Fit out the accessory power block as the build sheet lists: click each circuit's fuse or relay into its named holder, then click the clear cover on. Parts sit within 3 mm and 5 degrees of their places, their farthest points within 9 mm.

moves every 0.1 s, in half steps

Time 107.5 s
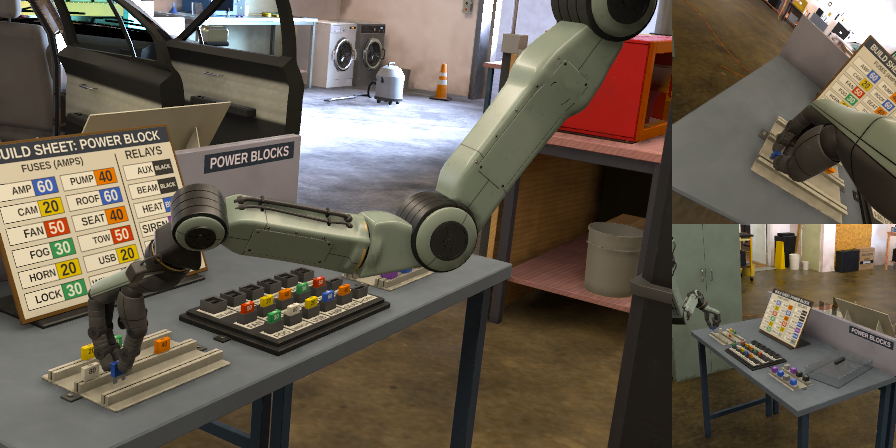C515 R434637567500600499420500559003t520544648i531565650m508566649r487549576e542588579

R528436544t504531487r500500497
R543462569i495483493r500500497
R551488587r500500497
R557500593r500501497
R557502593i496482492r500501497
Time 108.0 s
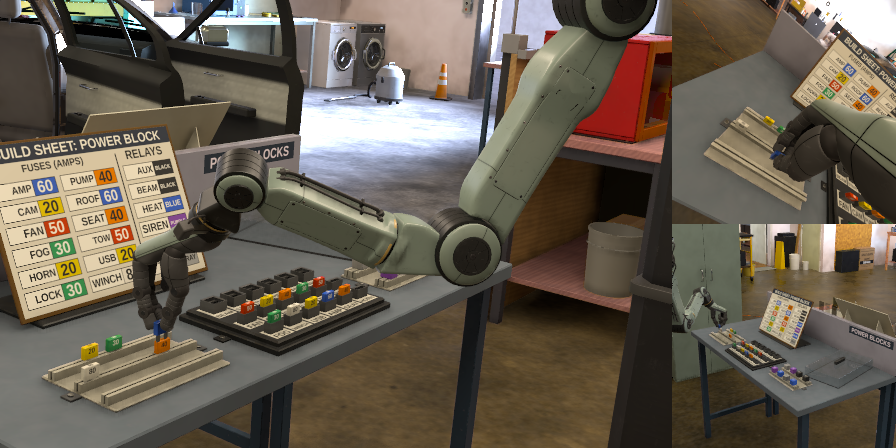C515 R447630588499600499419500559003t519544648i530566651m508566649r487550571e554595588

R556502591
R556502591i497481492r500501497
R556502591
R556500591
R554500590
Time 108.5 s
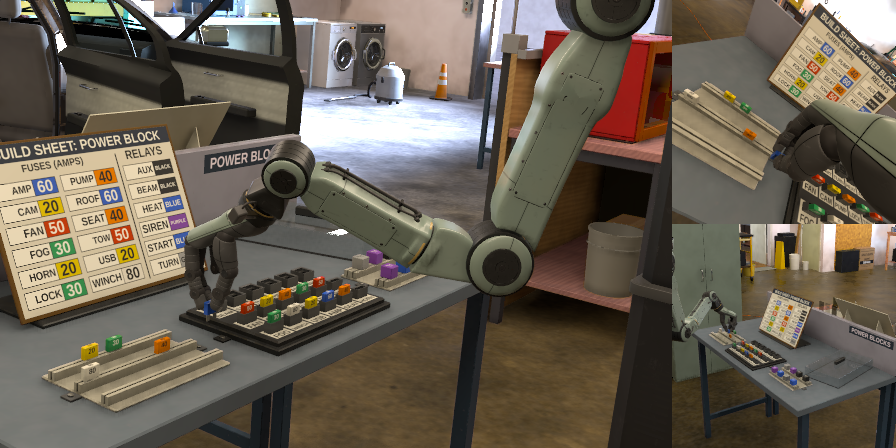C515 R461630611500600499419500559002t519544648i530566651m508566649r487551568e569601597

R556500591
R557502589
R556502591
R554500590
R554500590
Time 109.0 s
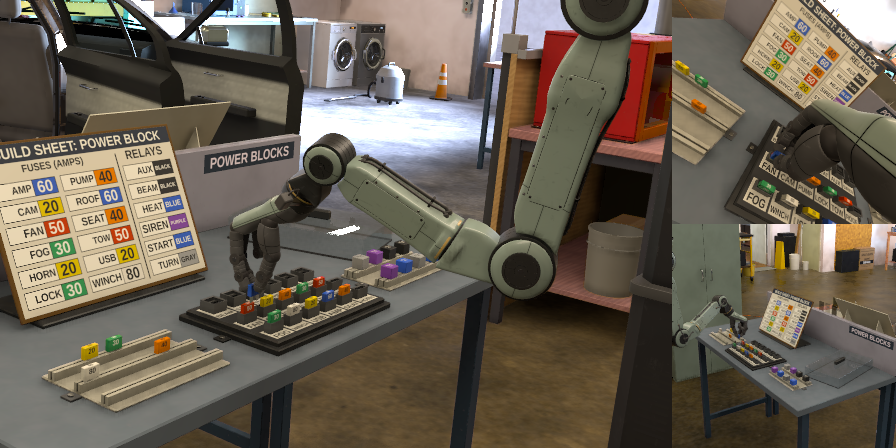C515 R477630639500600499419500559002t519544648i530566651m508566649r487551567e581604601

R557500589
R556500591503500499500
R554500590
R554500590
R554500590
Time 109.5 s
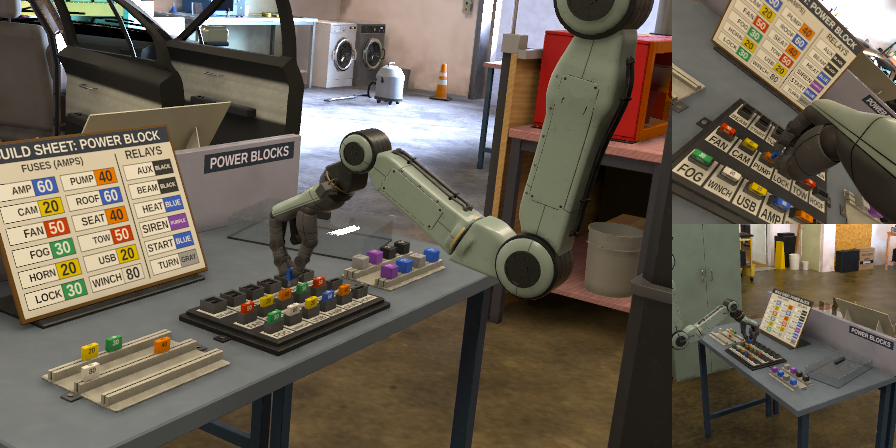C515 R493630664500600499419500559002t519544648i530566651m508566649r487551567e586604604

R556500591
R557500589
R557500589
R553502588
R550508584
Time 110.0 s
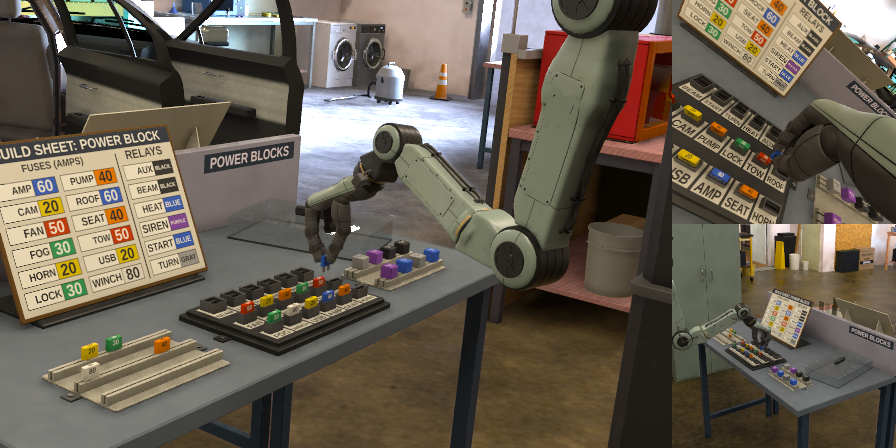C515 R508631689500600499419500559002t519544648i530566651m508566649r487551567e585603610

R534522557
R515532529
R504522508
R500506500
hold
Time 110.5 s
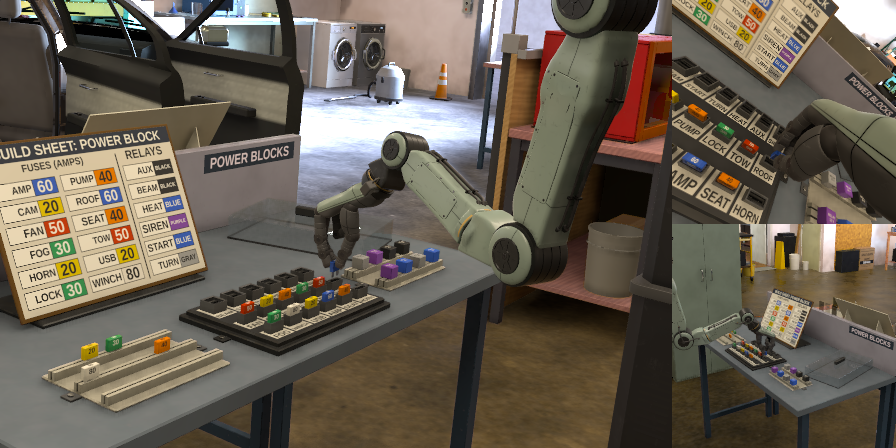C515 R511636695500600500419500559002t519544648i530566651m508566649r487551567e585603613

hold
R501508498500502500500
R499516497500504500500
R499522497500504500500
R501526498
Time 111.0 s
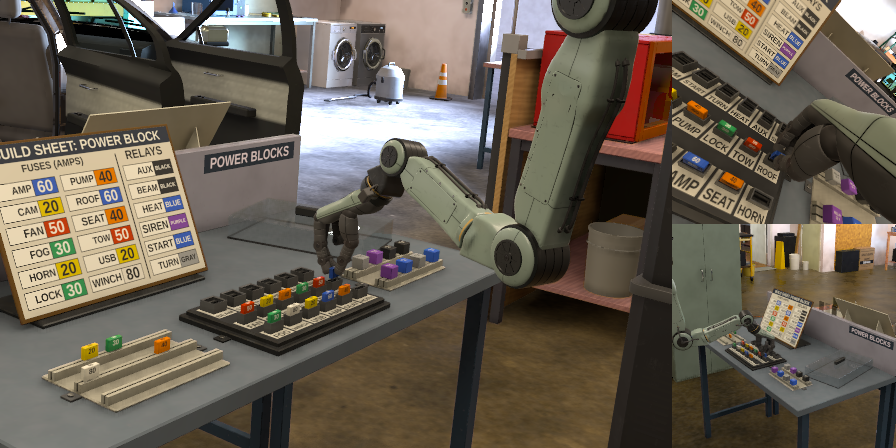C515 R511640695500600500421500561002t519544648i530566651m508566649r487551567e586603612

R500530500
R500534500
R500532500
R501528498
R499516497
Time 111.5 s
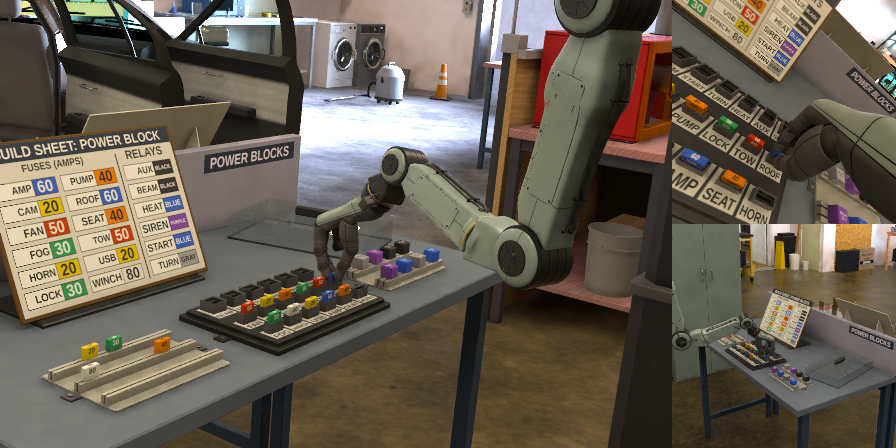C515 R512642695499600501421499561002t519544648i530565650m508566649r487551567e586603611

R499500497
R499498497
hold
hold
Rt502516495i499491497m500492497
